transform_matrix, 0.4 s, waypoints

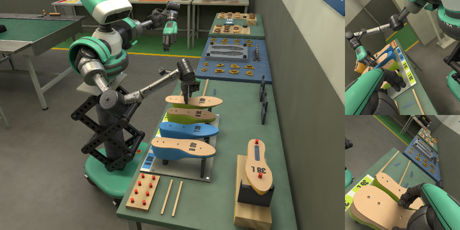R 528 -241 209, 0 3 -100, 0 100 3, 41, tips 14 19 124, 24 74 125, 7 77 125, -10 43 56, -22 42 51. L 344 142 303, 1 -1 -100, -3 100 -1, 58, tips 15 -10 124, 24 -83 125, 6 -83 126, -10 -40 66, -21 -39 59. Base. Camera 712 -1235 802, -21 80 -56, 97 23 -3
right matrix: -1.000 0.000 0.005 0.528 0.000 0.999 0.034 -0.241 -0.005 0.034 -0.999 0.209; gripper: 0.041; thumb: 0.014 0.019 0.124; index: 0.024 0.074 0.125; middle: 0.007 0.077 0.125; ring: -0.010 0.043 0.056; little: -0.022 0.042 0.051
left matrix: -1.000 -0.029 0.010 0.344 -0.029 1.000 -0.013 0.142 -0.010 -0.013 -1.000 0.303; gripper: 0.058; thumb: 0.015 -0.010 0.124; index: 0.024 -0.083 0.125; middle: 0.006 -0.083 0.126; ring: -0.010 -0.040 0.066; little: -0.021 -0.039 0.059
base: 0.000 0.000 0.000

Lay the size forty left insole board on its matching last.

right matrix: -1.000 0.008 0.007 0.538 0.009 0.999 0.034 -0.327 -0.007 0.034 -0.999 0.211; gripper: 0.028; thumb: 0.017 0.047 0.116; index: 0.022 0.061 0.122; middle: 0.006 0.062 0.120
left matrix: -1.000 -0.028 0.010 0.344 -0.029 1.000 -0.013 0.143 -0.010 -0.013 -1.000 0.303; middle: 0.006 -0.083 0.125; ring: -0.010 -0.041 0.066
base: 0.000 0.001 0.000
